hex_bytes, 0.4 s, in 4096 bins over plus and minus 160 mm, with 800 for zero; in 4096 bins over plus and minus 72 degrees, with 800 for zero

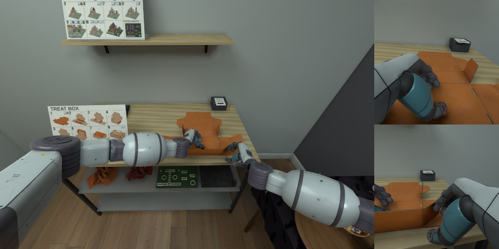R 238 655 519, -36 80 48, 43 -31 85, 47, tips 21 24 154, 29 91 155, 6 92 155. L 82 681 634, 57 78 26, 23 16 -96, 42, tips 25 -28 153, 30 -90 155, 7 -92 154. Base. Camera 706, 0 65 76, 100 0 0

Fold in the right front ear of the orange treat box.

9C288E8CB8AE7FC68C98D80080080080A80C7F7800800800800800800800800800A107FE80E7FD800800800800800800800800800
